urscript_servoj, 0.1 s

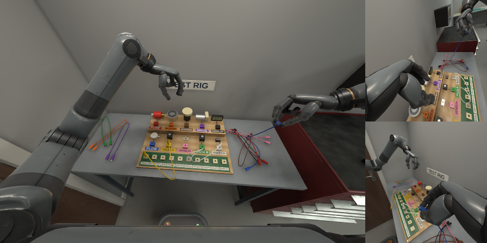R joints -5 59 35 116 118 -94 3, 407 -336 330, -29 54 -79, 82 57 9, 7, tips 16 34 123, 24 58 124, 6 57 125, -13 42 57. L joints 52 37 -22 105 83 -90 12, 551 37 335, -28 -20 -94, -58 81 0, 37, tips 17 -20 123, 26 -73 125, 6 -73 125, -13 -40 67. Torso joints 750. Base. Head 0 49. Camera 129 0 642, 66 0 -75, 0 -100 0
servoj([-0.0813, 1.0366, 0.6132, 2.0323, 2.0617, -1.6403, 0.0462]) # right
rq_move(236) # right
set_thumb([0.016, 0.034, 0.123]) # right
set_index([0.024, 0.058, 0.124]) # right
set_middle([0.006, 0.057, 0.125]) # right
set_ring([-0.013, 0.042, 0.057]) # right
servoj([0.9010, 0.6537, -0.3814, 1.8340, 1.4548, -1.5629, 0.2115]) # left
rq_move(158) # left
set_thumb([0.017, -0.020, 0.123]) # left
set_index([0.026, -0.073, 0.125]) # left
set_middle([0.006, -0.073, 0.125]) # left
set_ring([-0.013, -0.040, 0.067]) # left
set_torso([0.750])
set_base([0.000, 0.000, 0.0000])
set_head([-0.0001, 0.8485])

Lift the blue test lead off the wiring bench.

servoj([-0.0208, 1.0619, 0.6773, 1.9618, 2.1769, -1.6605, 0.1707]) # right
rq_move(255) # right
set_thumb([0.019, 0.046, 0.119]) # right
set_index([0.024, 0.053, 0.123]) # right
set_middle([0.006, 0.050, 0.122]) # right
set_ring([-0.013, 0.042, 0.058]) # right
set_index([0.025, -0.073, 0.125]) # left
set_ring([-0.013, -0.041, 0.067]) # left
set_base([0.000, 0.000, 0.0001])
